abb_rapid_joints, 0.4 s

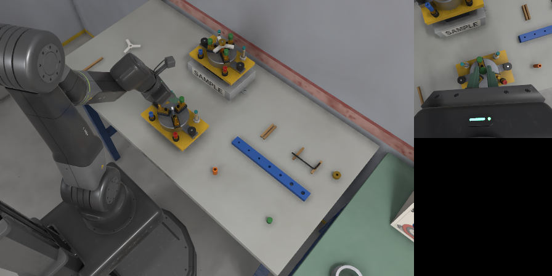R joints -31 13 128 -48 25 84, 423 81 171, 46 -10 -88, -20 -98 0, 16. Torso joints 487. Base. Camera 34 -464 1068, 35 35 -87, 69 -72 -1
MoveAbsJ [-30.5,13.2,127.5,-48.2,25.5,83.7], vmax, fine, tool0;
g_MoveTo 15.9;
Set_torso [487.1];
Set_base [0.0,0.0,0.0];

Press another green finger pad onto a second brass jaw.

MoveAbsJ [-40.9,15.1,129.8,-52.8,28.9,101.0], vmax, fine, tool0;
g_MoveTo 0.0;
Set_base [0.2,0.0,0.0];
